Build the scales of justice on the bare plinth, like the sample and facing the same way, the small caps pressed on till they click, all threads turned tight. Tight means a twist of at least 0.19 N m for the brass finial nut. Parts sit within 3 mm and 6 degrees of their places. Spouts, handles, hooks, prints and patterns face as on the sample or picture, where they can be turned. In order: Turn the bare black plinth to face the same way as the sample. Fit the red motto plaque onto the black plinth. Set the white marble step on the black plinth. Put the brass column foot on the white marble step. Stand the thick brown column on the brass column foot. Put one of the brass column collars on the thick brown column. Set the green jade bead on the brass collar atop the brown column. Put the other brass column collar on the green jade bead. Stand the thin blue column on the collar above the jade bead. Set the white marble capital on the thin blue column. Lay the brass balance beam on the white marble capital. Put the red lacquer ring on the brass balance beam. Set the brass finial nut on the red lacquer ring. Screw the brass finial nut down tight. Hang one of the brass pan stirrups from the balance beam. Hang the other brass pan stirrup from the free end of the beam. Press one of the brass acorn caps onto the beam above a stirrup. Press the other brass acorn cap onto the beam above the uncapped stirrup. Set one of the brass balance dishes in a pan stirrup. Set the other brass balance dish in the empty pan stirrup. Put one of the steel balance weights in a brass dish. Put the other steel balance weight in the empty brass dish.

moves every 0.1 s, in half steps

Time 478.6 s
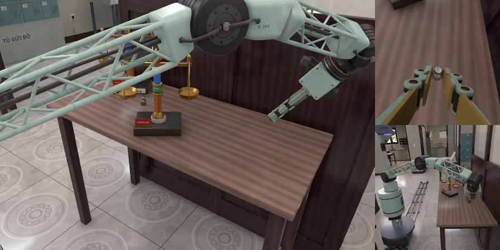C530 R578618480454581536561499580023e510528403

R401458544497464503500
R401458544499462503500
R403460544499462503500
R402456546499464503500
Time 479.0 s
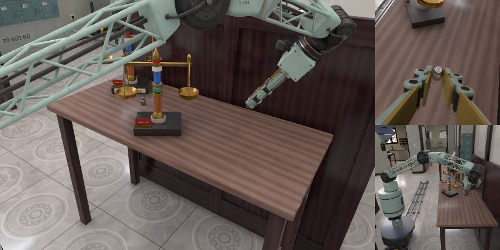C530 R560611487447581525541499591023e502518414

R402458546499464503500
R404458545499464503500
R403460544499464503500
R403462542499466503500
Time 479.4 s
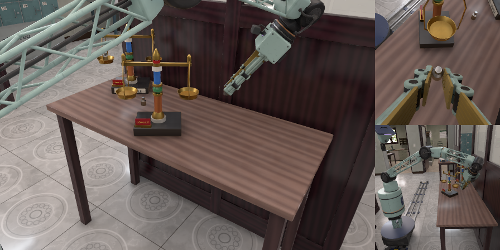C530 R538601498443581509514499599023e491510425

R402468540499468503500
R406484529499474503500
R415500519498484501500
R434510509499492503500
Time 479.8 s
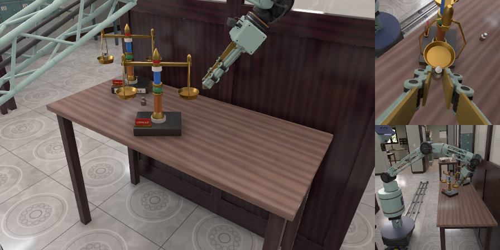C530 R519599503442581499499500600023e480501433

R458512503
R481508502
R494502501
hold
hold
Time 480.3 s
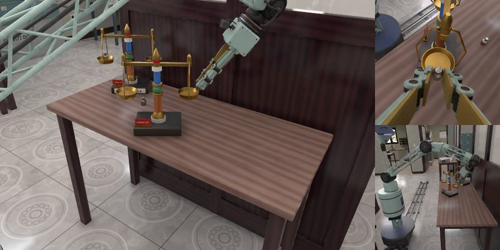C530 R515600503441581499498500600023e477498433

R485502500
R467506499
R456512499
R458518498
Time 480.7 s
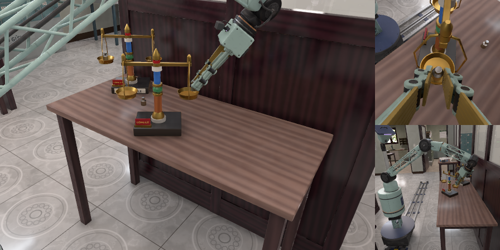C530 R509602503441581499498500600023e474493433

R471522499
R487520499
R498512501
R500504500500500500500
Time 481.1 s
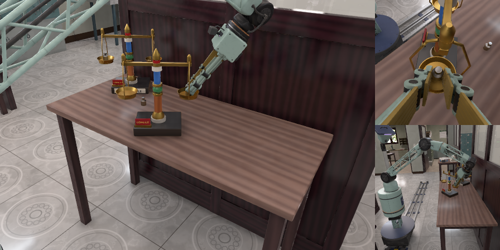C530 R505606503441581499498500600023e472492434

hold
hold
R500502500500500500510
hold
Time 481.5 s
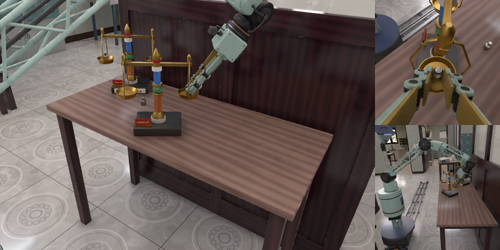C530 R505606503441581499498500600023e472492434

hold
hold
hold
hold
R511484500
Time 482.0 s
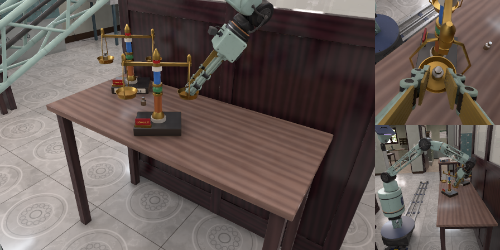C530 R505606503441581499498500600033e472492434

R524466501
R541442500
R549432507501500497500
R545436533502500488500
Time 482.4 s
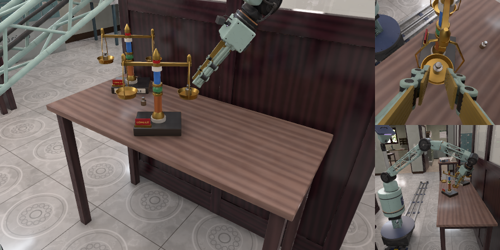C530 R512597503442581499498500600033e474493432

R529454564501500478500
R500490587499502468500
R474522598499504461500
R453538594501504456500
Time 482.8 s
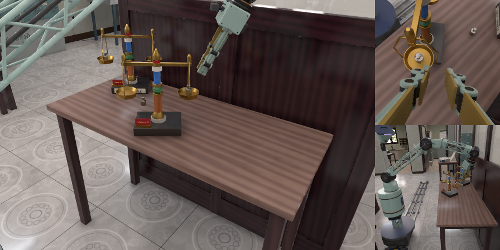C530 R515592519459591499500501600033e466491440

R441542582503502455500
R428540566503502455500
R419544554503502455500
R406544545502502454500
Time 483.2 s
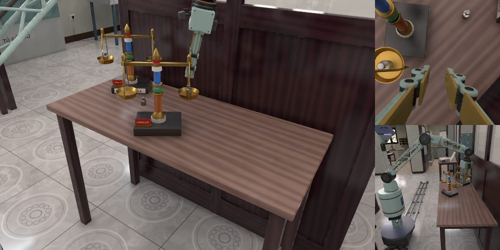C530 R501602533486599499501501600033e445478446

R398542537502504454500
R396542536501504456500
R398544535501502456500
R396546536499502457500
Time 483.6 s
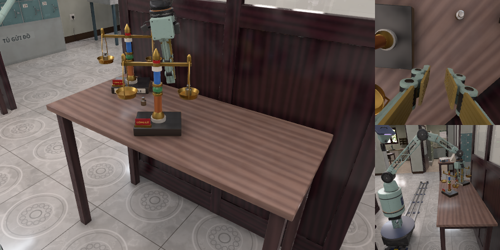C530 R481611541517599499504500600033e421468451

R396544536499502457500
R399546534498502460500
R399546534498502460500
R408546533497502462500
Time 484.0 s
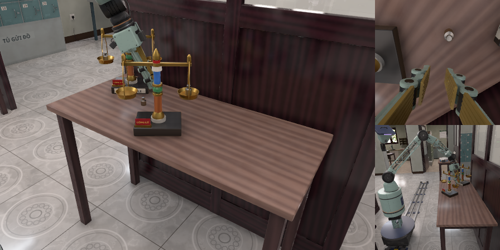C530 R460620548544590498506500600033e399470461

R419544528497502468500
R449544518499500478500
R476538506500500489500
R496522500
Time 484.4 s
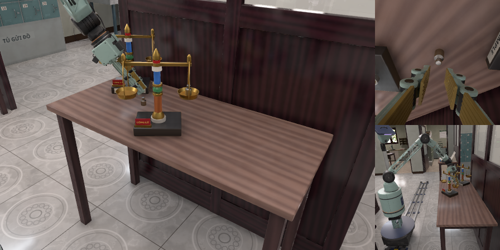C530 R448629552559580496507500600033e386479471

R500508500
hold
hold
R499516498500500500511
